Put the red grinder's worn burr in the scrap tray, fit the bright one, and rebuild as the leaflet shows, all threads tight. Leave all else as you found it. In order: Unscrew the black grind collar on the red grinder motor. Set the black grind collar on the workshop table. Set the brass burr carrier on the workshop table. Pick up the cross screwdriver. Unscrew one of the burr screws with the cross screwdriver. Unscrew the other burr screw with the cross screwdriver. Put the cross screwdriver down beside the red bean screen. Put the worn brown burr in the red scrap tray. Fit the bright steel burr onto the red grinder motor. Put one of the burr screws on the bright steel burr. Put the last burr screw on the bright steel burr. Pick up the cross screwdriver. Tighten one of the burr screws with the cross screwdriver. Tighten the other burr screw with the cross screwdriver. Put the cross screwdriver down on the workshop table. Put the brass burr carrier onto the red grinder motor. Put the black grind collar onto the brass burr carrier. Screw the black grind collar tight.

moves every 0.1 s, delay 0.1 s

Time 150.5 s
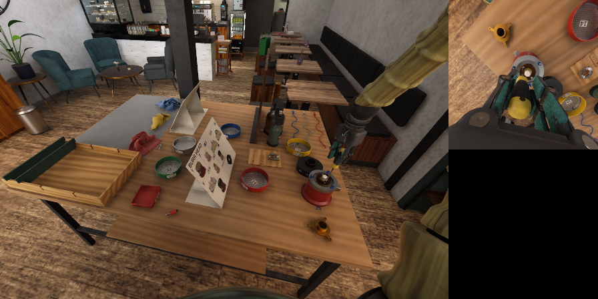C541 R621630394501600500454500589031e602478320 E484540

R500501498499444501500
R501501498499444501500e551519478
R501501499499443501500
R502501499499443501500
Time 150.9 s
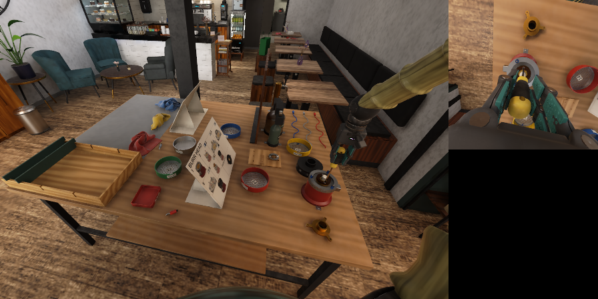C541 R621630393502600500406501535031e620483312 E484540

R501501500499444501500e548529480
R501502500499444501500
R501502500499443501500e543533483
R500502501499443501500
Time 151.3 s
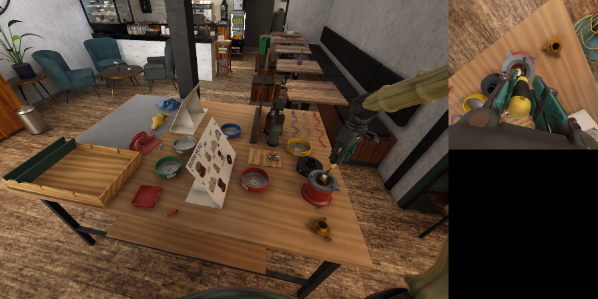C541 R622630394501600500417501444031e638493304 E484540

R500502501499446501500
R499502501499448501500e519520493
R499502501500448500500e509510498
R498502500500448500500e504506500
